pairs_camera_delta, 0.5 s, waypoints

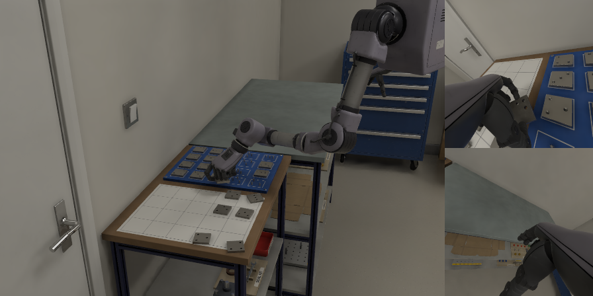R 696 -259 2104, 2 92 40, -67 -28 68, 96, tips 15 -12 123, 26 105 124, 5 106 125, -16 106 122, -40 102 103. L -5 118 1660, -3 85 53, 88 -22 42, 28, tips 15 -17 109, 23 -75 109, 5 -45 63, -12 -43 56, -28 -40 51. Base. Camera 809, -2 -92 -40

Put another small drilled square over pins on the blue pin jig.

R: position x=+0 y=+0 z=+0 rotation rx=-0.1 ry=+0.0 rz=+0.0 | L: position x=+50 y=-30 z=+68 rotation rx=-1.0 ry=-29.6 rz=-12.7 grip=-15 thumb thumb_x=+2 thumb_y=-10 thumb_z=-3 index index_x=-1 index_y=+9 index_z=-3 middle middle_x=+0 middle_y=+0 middle_z=+0 ring ring_x=+0 ring_y=+0 ring_z=+0 little little_x=+0 little_y=+0 little_z=+0 | base forward=+0 left=+0 turn_left=+0.0
